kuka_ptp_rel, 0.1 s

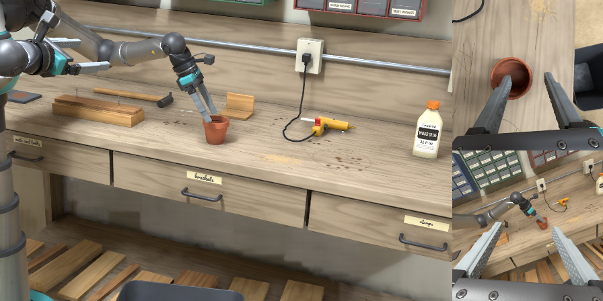R joints 30 38 -2 112 -66 77 -16, 384 -81 354, 12 98 -14, 90 -17 -40, 80. L joints 23 51 -13 99 -141 84 21, 478 391 99, 45 17 -88, 14 -98 -12, 52. Torso joints 352. Camera 1138 -1207 661, -33 87 -36, 93 37 5

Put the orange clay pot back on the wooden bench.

R: PTP_REL {A1 -0.01, A2 0.00, A3 0.01, A4 0.05, A5 0.00, A6 -0.02, A7 0.03}
L: PTP_REL {A1 -1.57, A2 0.28, A3 1.31, A4 4.85, A5 -0.72, A6 1.50, A7 4.03}
